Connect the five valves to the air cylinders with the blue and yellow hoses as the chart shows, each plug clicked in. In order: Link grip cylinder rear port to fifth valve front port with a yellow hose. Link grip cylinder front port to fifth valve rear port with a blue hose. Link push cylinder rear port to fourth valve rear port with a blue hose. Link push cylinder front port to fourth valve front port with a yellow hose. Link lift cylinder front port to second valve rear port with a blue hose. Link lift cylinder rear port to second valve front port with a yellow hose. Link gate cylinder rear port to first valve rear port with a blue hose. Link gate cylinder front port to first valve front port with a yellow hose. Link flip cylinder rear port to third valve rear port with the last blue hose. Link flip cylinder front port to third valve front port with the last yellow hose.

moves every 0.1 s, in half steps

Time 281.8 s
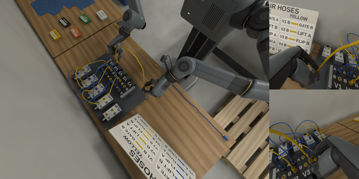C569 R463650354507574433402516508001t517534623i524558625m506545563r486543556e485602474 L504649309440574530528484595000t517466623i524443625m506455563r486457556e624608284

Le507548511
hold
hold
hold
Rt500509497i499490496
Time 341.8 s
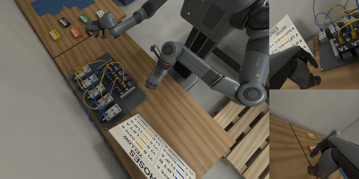C569 R415665414471594519408467520011t517527623i525565625m506544575r487540567e513657459 L513662320498600493554507584011t517473624i525435625m506456575r487460567e602621289

R526544555526474496500 L511512567481502482500e430508526
R538530561526474496500 L514512571481502480500e425504531
R548518566526474496500 L515512575481502480500e413472530
R555508569526476496500 L513512577480504478500e394412529
R559498572526476496500 L515512575478504477500e378372547
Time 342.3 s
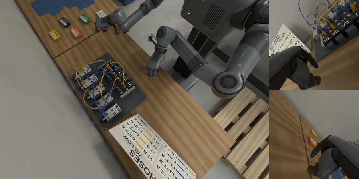C569 R427671431467588534405469489011t517527623i525565625m506544575r487540567e525655481 L517665338515595474558512580011t517473624i525435625m506456575r487460567e580614297

R564494574526476496500 L519512574475502475500e385376568
R567492576526474496500 L523510573475502475500e396402592
R566492574526476496500 L523510573477502475500e414428602
R560494567526478496500 L521510565480502478500e433446602
R552494557522482497500 L517510558482502480500e448464598
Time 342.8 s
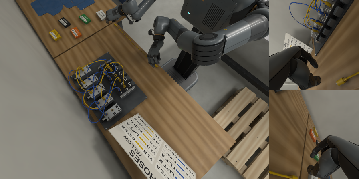C569 R444669451461580546410478462011t517527623i525565625m506544575r487540567e544642503 L523668355533582454562518576011t517473624i525435625m506456575r487460567e554590321

R540494545518486498500 L514510546488502485500e465476581
R531496533512488497500 L510506532491502488500e479482557
R517498518506494499500 L506502517e490486534
Le497494511
hold
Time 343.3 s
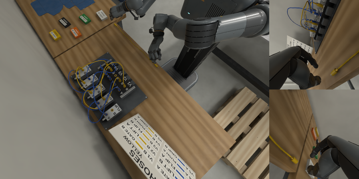C569 R449669457459577549413482455011t517527623i525565625m506544575r487540567e553634509 L525668361538577448564518575011t517473624i525435625m506456575r487460567e549585334

L500500498500500500500
R500502500502500500500 L498504500
R501512498505498503500 L499512502498500499500e495496520
R502526493510498508500 L497524505495502495500e491490537
R502536491513500509500 L496532507495502495500e489494546
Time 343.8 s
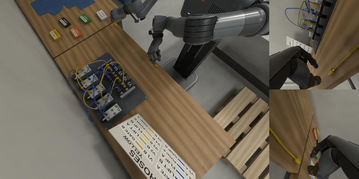C569 R449672456456573553414481453011t517527623i525565625m506544575r487540567e553635509 L524672361540574446565519574011t517473624i525435625m506456575r487460567e547585338

R499536490513500509500 L496534507495500495500e491518531
R500534492508498508500 L497530503495500497500e496536507
R500530494505498505500 L498528500e498542499
R501526498 L500524500e499534496
R502522500 L500522500500500500500e501532496
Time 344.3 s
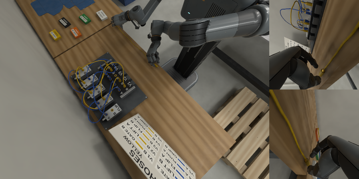C569 R449680455452567557415480452011t517527623i525565625m506544575r487540567e552639506 L523680362541572444565519573011t517473624i525435625m506456575r487460567e546592342

R500520500 L500520500e502526493
R500514500 L500516500e502524493
R502508500
R502504500500500500500
Rt502499501 L500500500
hold
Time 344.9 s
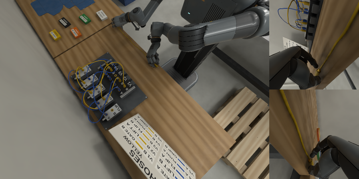C569 R449682455452567557415480451010t515528623i525566625m506544575r487540567e553640505 L524682362541572444565519573011t516473624i525435625m506456575r487460567e547597341

R500504502i500499499
L500502500e502508493
R499504502t503499501 Le502512493
Lt501500500
Rt503498500
Rt503498500
Rt502506500i500497501 Lt501495500i500505500
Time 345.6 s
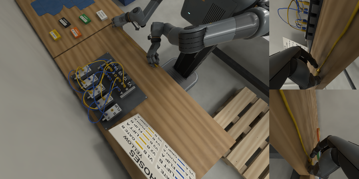C569 R449682455452567557415480451010t516528623i525565624m506544575r487540567e553640505 L524682362541572444565519573010t516472623i525435625m506456575r487460567e547599340

Rt501505500
Rt501505500i500496500 Li500505500
Rt501506500i499494500 Lt500496500i499505500
Ri499493500 L500502500t500496500i499505500
Rt500505500 L500502500t500496500i499506500
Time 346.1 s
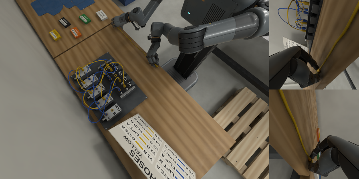C569 R449682455451567556415479451001t517535624i525561626m506544575r487540567e553640505 L524682362541572444565520573002t517466624i525441626m506456575r487460567e547598340

R501506504t500501500i499493499 Lt500496500
Rt501504498i500492497r500500499 Lt501497499i500506498
Rt501508497i499489495m500500497r500500497 Lt501494498i499509496m500500497r500500498
Rt502512496i499486494 Lt502490496i499512494r500500497
R501494504t502511497i499487495m500500497r500500497 L500492500i499512495m500500497
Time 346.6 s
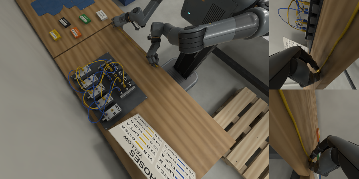C569 R449682455451567556415479451000t516536623i525559625m506544573r487540565e553640505 L523682362541572444565520573000t516465623i524443625m506456573r487460565e547598340

R503474503m500500497r500500497 L500472502t502490497m500500497r500500497e498474500
R501450496500498500500t502509498i499490497m500500497r500500497e499492504 L501450496500502500500t502491497i499509497m500500497r500500497e498444500
R502434485500494500500t502506498i499493498m500500497r500500497e493484512 L499434490500506500500t502494499i500506499m500500497e500416502
R509438461498486500500t502505498i499495498m500500497r500500497e487482514 L497438474499514502500t502495499i500505499m500500497r500500497e509412494
R513454431495476503500m500500497r500501498e484486508 L496454453498526507500m500500497r500499498e516424475
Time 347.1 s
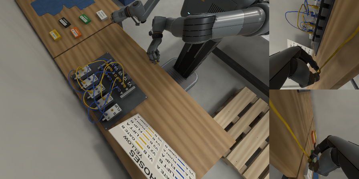C569 R450670451449567553418479447000t516536623i524558625m506544568r487540560e552637508 L523670359537572442569520569000t516465623i524443625m506456569r487460561e547583339

R516474409493468506500 L496474437498532509500e523438461
R519486402493464506500t502506499m500500499r500501500 L495488433498534509500i500506498
R519494402493464504500t502507499i499493498 L493496434496536509500t502493498i500507497
R517498403493464504500t502508498i499492497 L493498434496536509500t502492498i499508497m500500499r500499499
R514500401493464504500t502509497i499491497m500501499r500501499 L493500432498536509500t502491498i499509497m500499498r500499498
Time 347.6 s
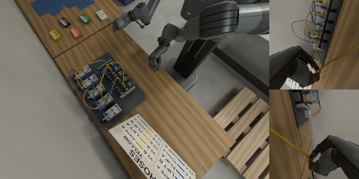C569 R454666425432567530439472426000t516536624i524558625m506544566r487542559e546638507 L521666342512573432585527544000t516465623i524443625m506456566r487458560e554569329

R510504401493464504500t502510497i499490497m500501498r500501498e464512487 L490504428498536509500t502490497i499510496
R501508399493466504500t502511497i499489497e453516479 L483508426498534509500t502489497i499511496m500499498r500499498
R490514402493468504500i499488496m500500498e448522468 L473512424498530507500
R471522410495476503500t503511497r500500499e446530458 L460520430499522504500e526512448
R451532428496488501500e446534448 L445530438e527550427
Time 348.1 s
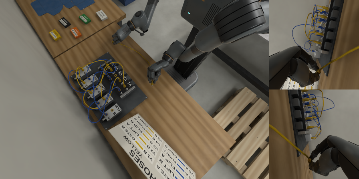C569 R453669399424565507463466414000t516536624i524557625m506545564r486542557e533643499 L514669323488571431593533518000t515464623i524444625m506455564r486457557e561564320

R445540446 L443538446500504502500e525570428
R455544462498498499500 L453542460e519574444
R471540476 L471538476500500502500e513566462
R485532489 L485530489e507548478
R493522496t502506498i500494498 L493518496t502495498i500506498e503528489
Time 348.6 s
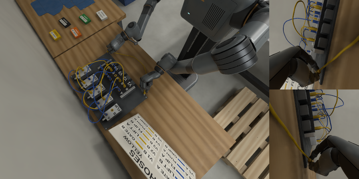C569 R443679389424565504464465413000t516536624i524557625m506545564r486542557e527650488 L504679313487572431593533517000t515464623i524444625m506455564r486457557e566580307

Rt499500500i500499500 Lt500499500i500501500e504514493
Rt500499500i500501500 L500502502t500501500i500499500
Rt500498500i500502500 Lt500501500i500498500
Rt501498500i500502500 L500500500t500502500i500498500
Rt501497500i500503500 Lt500503500i500497500
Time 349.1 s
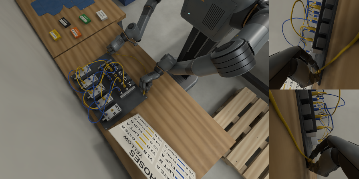C569 R442680389424565504465464414002t515534624i525560626m506545564r486542557e527651488 L504680313486572432593534517002t515467623i525441625m506455564r486457557e566582306

Rt501494500i501506500m500499504r500499504 Lt501505500i501494500m500501504r500501503
Rt501495500i501504499m500499507r500499505 Lm500500506r500501505
Rt501497500m500499509r500499505 Lm500500506r500501505
Rm500500506r500499505 Lt501501500m500500506r500501505
Rm500500504r500499505 Lm500501505r500501504
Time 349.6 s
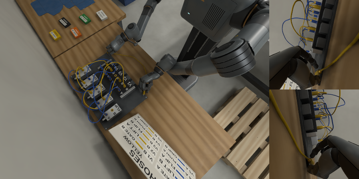C569 R442680389424565504465464414009t517528624i525564625m506543572r487541562e527651488 L504680313486572432593534517009t516471623i525435625m506455570r487458562e566582306

Rm500500502 Lm500501504r500501504
Rm500500502 Lr500501503
Rr500500501 Lm500500501
hold
hold
R500502500500496502500 L500504502492506500500e500514498
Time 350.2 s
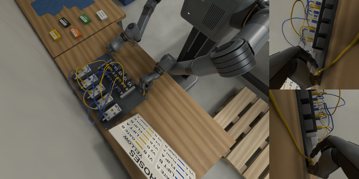C569 R442680389424565504465464414009t517528624i525564625m506543575r487540567e527651488 L504680313486572432593534517009t517471623i525435625m506456574r487460567e566582306

R500504502501492504500 L502508501484510502500e500528494
R500504502501492504500 L502508501484510502500e504532491
R500502500 L502506501488508501500e504526493
R500502500500498502500
hold
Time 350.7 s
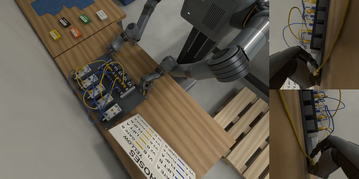C569 R442681389423563501470464412009t517528624i525564625m506543575r487540567e528651489 L504681313481564425593536506009t517471623i525435625m506456574r487460567e567588304

hold
Rt500503500i500498500 Lt500497500i499504499
R500500500t500506500i500496500 Lt500495500i499507499
hold
Rt500505500i500496500 Lt500496500
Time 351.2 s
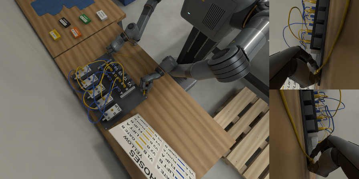C569 R442681389422563501470464412003t517533624i525561625m506543575r487540567e528651489 L504681313481564425593536506002t517467624i525441625m506456574r487460567e567588304

Rt500505500i499495500 Lt500496500i500502500
Rt500505500 Lt501494498i500506498r500500499
Rt501504499i500496499 Lt502487495i499514494m500500497r500500497
Rt502511496i499488495m500500498r500500498 Lt503481492i499520491
Rt502514494i499485493m500500497r500500497 Lm500500497r500500497
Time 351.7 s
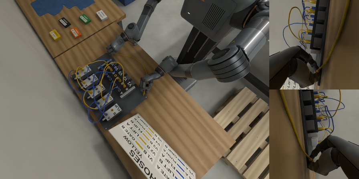C569 R442680389422563501470464412000t516536624i525560625m506544574r487540566e528651489 L504681313481564425593536506000t515464622i524443624m506456572r487460564e567588304

Rt501508497i499490496 Lm500500497r500500497
R500498502t502510497i499489496m500500497r500500497 L500496500m500500497r500500497
R503482503t503512496i499487495m500500497r500500497 L505482503t505483494m500500497r500500497e515496486
R510464508500500498500t503508498i499491497m500500497 L510464508m500500497r500500497e529496474
R523454517494506493500m500500497r500500497 L524454514507494504500e544508462
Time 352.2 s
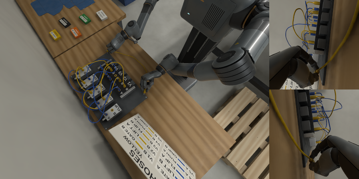C569 R444676390423564500469464412000t516536623i525559625m506544569r487540561e527649491 L506676315481564426593536507000t514464622i524443624m506456568r487460560e570588301

R534454527486512487500m500500497 L535454522515488511500t506483494m500500497r500499497e544508462
R539462533481516482500t503509497m500500497r500500497 L542464528522484515500e533510475
R540474535479518481500m500500497r500501497 L543474532525482516500e526510479
R526480530476518479500t503512496i499488496m500500497 L534480527527480516500m500499498r500499499e521512484
R510484522476518477500t503513496i499486495m500501498 L518480520527480518500e517512487
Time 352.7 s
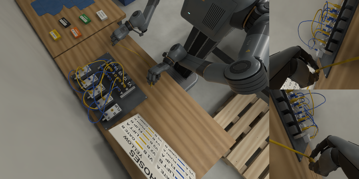C569 R453668399436577497450456426000t516536623i525559625m506544565r487541557e536645498 L515668323482577439585544530000t515464622i524443624m506456564r487458557e579590294

R490486509478520477500t503511496i499488495m500501498r500501499 L501482510527480518500e516512490
R471490501478520477500t502508498i499492497 L484482504529482517500e516508492
R450490492476520477500t503509497i499491496r500501499 L468478496529482515500
R439492487478520477500i499492497 L458478490527482516500
R435488481478518479500i499491497 L453478487527480518500
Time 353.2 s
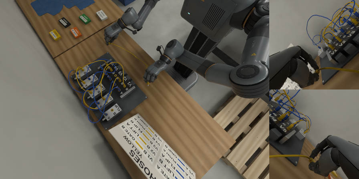C569 R442666397453588490428455446000t516536623i525559624m506545563r486542556e531649492 L508664323478587456570546555000t515464622i524443624m506455564r487458557e583592292

R438482476476518479500t503512496i499489496 L455478485527480518500
R451472471476520477500t503513496i499486495 L464476487527482518500e509500494
R465462470476520477500t503515495i498484494 L474478486529482517500
R483450465476518479500t504517494i499482493 L483478484529482517500
R496440460478518479500t504516495i499485494e457510451 L492478484527482518500
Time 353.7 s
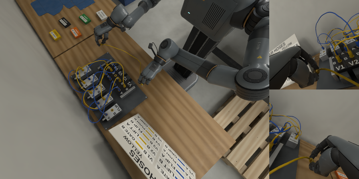C569 R433656388469592476412463469000t515536623i525558624m506545563r486543556e519652479 L500658320469592476551538577000t515464622i524443624m506455564r487458557e586594290

R510428456478520477500t504509498i499491497e455506445 L500478485525482516500t507483494i499519491r500499500
R521424453476520477500e460506438 L507480486527482516500
R529424451476520477500e465504435 L511480485527482518500
R535430450476518477500t503510497 L515482484527482518500
R537444449478518477500 L512484482527482516500e534498487
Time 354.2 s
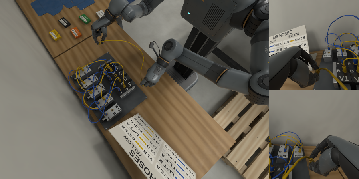C569 R441637375484590460403479492000t516536624i525559625m506545563r486542556e509654462 L502653317457590492532523592000t516464622i524443624m506455564r486457557e596595286

R537462451478518479500 L509486485529480515500e531500490
R540486453478520479500t502509497i499492497 L506488484529480517500e531504490
R542506454478520477500t503511496i499490496 L506492484527482518500e533506492
R548528455478518477500t503509497i499492497 L504492483527482516500
R549544457478516479500 L502496483527482516500
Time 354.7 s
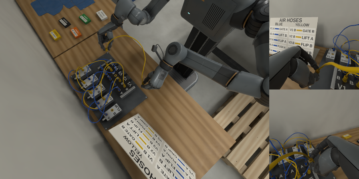C569 R453638362494582444401500511000t516536623i525559625m506545563r486542556e511658448 L503650313444583506512501599000t516464622i524443624m506455564r486457557e604596284

R546548462479516483500 L500498485525482516500
R541544465482514484500i499491497 L501498487522484513500
R532536471486512485500 L501498489517488510500e520524499
R523528478489508488500 L500498492513492509500e518526499
R514516488 L501500496508494506500
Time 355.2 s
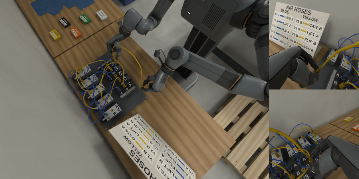C569 R461647354498574433403516521000t517536623i525559625m506545563r486542556e522664443 L503649310434574512502485599000t516464622i524443624m506455564r486457557e610601284

hold
R500498500500500500500 L500498500500500500500
hold
hold
L500500500
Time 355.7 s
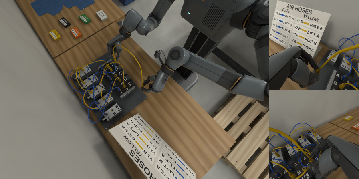C569 R462647354498574433403516521000t517536623i525559625m506545563r486542556e523664443 L503649310434574513501484599000t516464622i524443624m506455564r486457557e611601284

hold
R500500502
Re484494517
R500498500e458480539
Re441466554
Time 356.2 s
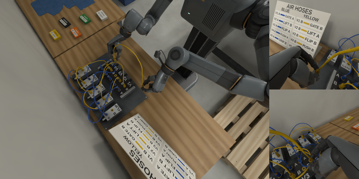C569 R462647353498574433403516521000t517536623i525559625m506545563r486542556e519663447 L503649310434574513501484599000t516464622i524443624m506455564r486457557e610601284

Ri499490496e440458556
R500500500498500500500t502508498i499491497e441454554
R500498500e443448552
R500498500e446440547
Rt503511497i499489496e449434542
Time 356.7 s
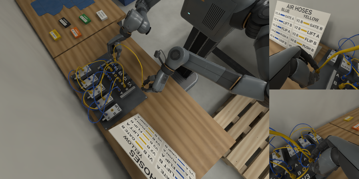C569 R462647353497574433404516521000t517536623i525559625m506545563r486542556e503649461 L503649310434574512501485599000t516464622i524443624m506455564r486457557e610601284

R500498500t502509497i499491497e452432537
Re455430532
Re457426527
Re468438520
R500498500t503510497i499489496
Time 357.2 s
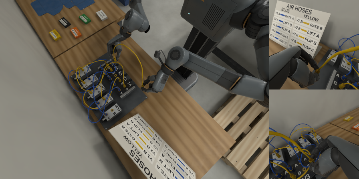C569 R462647354497574433404516522000t516536623i525559625m506545563r486542556e492631468 L503649310434574512501484599000t516464622i524443624m506455564r486457557e610601284

Rt503508498i499491497
hold
hold
R493486498 L483494490502496500500
R486468495 L464486478504492501500
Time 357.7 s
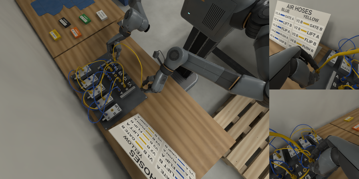C569 R461645353498574433404516521000t517536623i525559625m506545563r486542556e491630468 L500648309434574512499484599000t516464622i524443624m506455564r486457557e609601284

R480454493 L447482468504488501500
R475450492e482476486 L439480462504486501500e452494508
R469452491 L430476458507482502500e443492512
R463462491 L424474453507480502500e435498519
R452480491 L420478452507478502500e432502523
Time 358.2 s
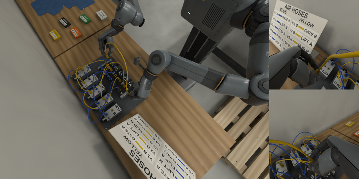C569 R453634351498574433404516521000t517536623i525559625m506545563r486542556e487625464 L482642297431573505484478596000t516464622i524443624m506455564r486457557e596601287

R446494491 L419484450509476502500e431502528
R444504490t502510497i499490496 L423498447509478504500e431502530
R446504491t502509497i499491497 L430514450507480502500
R464504495 L454546464503486503500
R481502499i499492497 L477570481500492502500
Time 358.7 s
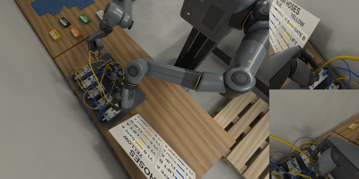C569 R440635349498574433404516521000t517536623i525559625m506545563r486542556e485624460 L464648285430571498469472591000t516464622i524443624m506455564r486457557e579603294

R496500499 L494578493
L501568498e499550513
L504554499e505556513
L502538500e505544511
L502520500e501522506
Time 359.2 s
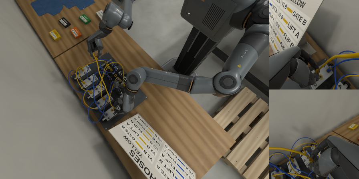C569 R440635349497574433404516521000t517536623i525559625m506545563r486542556e486624460 L464662284430571498469472591000t516464622i524443624m506455564r486457557e578615298

Le500510502
hold
Lt507483494i499520491
L498500500
L487506499
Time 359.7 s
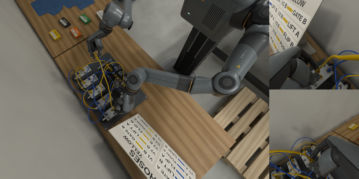C569 R440634349497574433404516521000t517536623i525559625m506545563r486542556e486624460 L464662284430571497469472591000t518465623i524443624m506455564r486457557e579617298

L477512498
L475516498
L477516498
L485514498
L491512498
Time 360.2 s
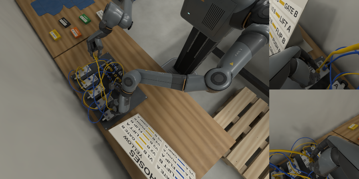C569 R440634349497574433404516521000t517536623i525559625m506545563r486542556e486624460 L458666284430571497469472591000t518465623i524443624m506455564r486457557e573618303

L498510499
L500510500
L500510500t504482494
L500510500
L500514502
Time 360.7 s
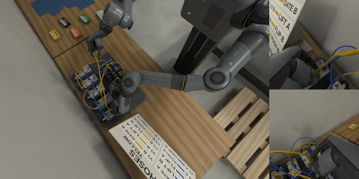C569 R440634349497574433404516521000t517536623i525559625m506545563r486542556e486624460 L458668283429571497469473591000t518465623i524444624m506455564r486457557e573619304

L500516502
L500518500
L500520500
hold
hold
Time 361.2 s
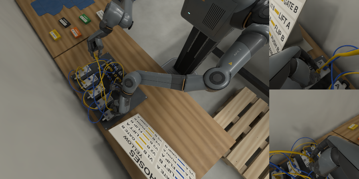C569 R440634349497574433404516521000t517536623i525559625m506545563r486542556e486624460 L458669283429570497469473591000t518466623i524444624m506455564r486457557e573620304

Lt502481493i498518491
hold
hold
L500518502
L500520502
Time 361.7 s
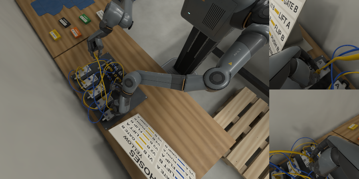C569 R440634349497574433404516521000t517536623i525559625m506545563r486542556e486624460 L458669284429570497469473591000t517467623i524445623m506455564r486457557e573620304

L502522501
L502524501i499516493
L500526500
L500528500
L500528500
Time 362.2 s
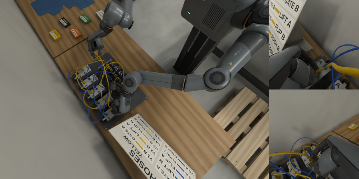C569 R440634349497574433404516521000t517536623i525559625m506545563r486542556e486624460 L458669284428570497469473591000t517467623i524446623m506455564r486457557e573620304

L500530500t502479492i499515493
L500530500
L498530500
Lt503490497i500508497
Lt503495499i500503499m500500501
